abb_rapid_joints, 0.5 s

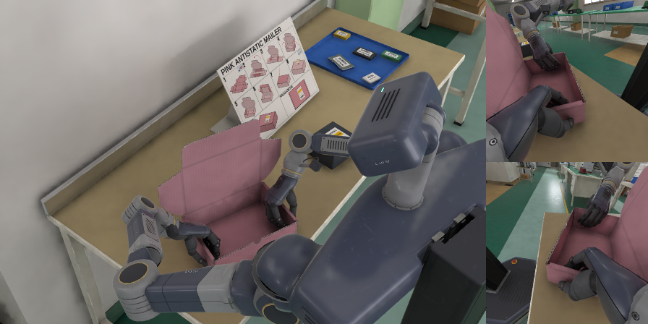R joints 48 58 -92 73 103 -77 -48, 407 -128 32, -46 6 -89, 20 98 -4, 4, tips 17 36 124, 22 54 123, 4 56 123, -12 57 121, -27 63 109. L joints 33 70 -100 55 125 -82 -69, 444 128 45, -47 0 -89, 3 100 -2, 15, tips 15 -39 123, 21 -66 124, 4 -71 125, -13 -73 121, -28 -75 109. Torso joints 594. Base. Camera -273 619 1241, 55 -47 -69, -64 -76 1
T_ROB_R: MoveAbsJ [47.6,58.4,-91.7,73.3,103.4,-77.2,-48.5], vmax, fine, tool0;
T_ROB_R: g_MoveTo 3.9;
T_ROB_R: Set_thumb [17.0,35.7,124.0];
T_ROB_R: Set_index [22.3,53.5,123.0];
T_ROB_R: Set_middle [4.5,55.7,122.6];
T_ROB_R: Set_ring [-12.3,57.1,121.4];
T_ROB_R: Set_little [-27.3,62.8,108.7];
T_ROB_L: MoveAbsJ [33.2,70.2,-100.3,54.9,125.0,-81.8,-69.0], vmax, fine, tool0;
T_ROB_L: g_MoveTo 14.8;
T_ROB_L: Set_thumb [15.4,-38.6,123.3];
T_ROB_L: Set_index [21.3,-66.4,124.2];
T_ROB_L: Set_middle [4.0,-70.5,124.6];
T_ROB_L: Set_ring [-12.7,-73.5,121.5];
T_ROB_L: Set_little [-27.6,-74.8,108.9];
Set_torso [593.9];
Set_base [0.0,0.0,0.0];

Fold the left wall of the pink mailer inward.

T_ROB_R: MoveAbsJ [46.8,58.1,-91.7,71.7,104.0,-77.9,-48.5], vmax, fine, tool0;
T_ROB_R: g_MoveTo 0.0;
T_ROB_R: Set_thumb [23.0,69.6,106.0];
T_ROB_R: Set_index [19.8,37.4,115.0];
T_ROB_R: Set_middle [4.7,50.7,121.0];
T_ROB_R: Set_ring [-11.3,55.1,121.4];
T_ROB_R: Set_little [-27.1,62.8,108.7];
T_ROB_L: MoveAbsJ [33.3,64.8,-95.5,46.2,129.6,-88.2,-78.3], vmax, fine, tool0;
T_ROB_L: g_MoveTo 0.5;
T_ROB_L: Set_thumb [21.4,-76.6,100.3];
T_ROB_L: Set_index [20.4,-50.5,118.2];
T_ROB_L: Set_middle [4.4,-62.6,122.1];
T_ROB_L: Set_ring [-11.9,-66.7,120.4];
T_ROB_L: Set_little [-27.1,-70.5,108.9];
Set_base [-0.1,0.0,0.0];
